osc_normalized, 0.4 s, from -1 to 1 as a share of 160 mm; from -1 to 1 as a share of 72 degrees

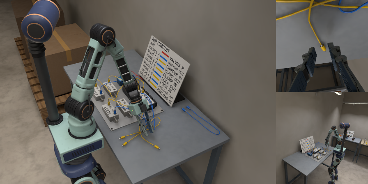R 372 -88 69, 12 -53 -84, 97 23 0, 32. Base. Camera -199 -984 1161, 39 69 -61, 88 -48 1

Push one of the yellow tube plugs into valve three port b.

[0.050, -0.255, -0.153, -0.172, -0.034, -0.019, 0.53, 0.000, 0.000, 0.000]
